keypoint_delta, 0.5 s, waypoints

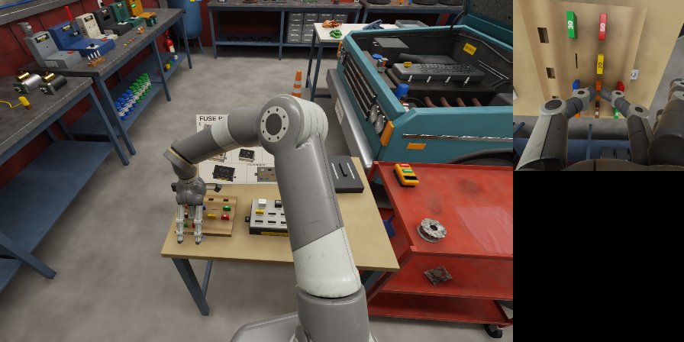R -219 736 533, 0 100 -1, -6 -1 -100, 3, tips 0 -15 175, 30 120 161, 0 11 178, -30 120 161. Camera 790, 0 70 72, 100 0 0

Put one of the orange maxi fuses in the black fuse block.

R507453500500500496501500505t500521490i500485510m500468481r500485510
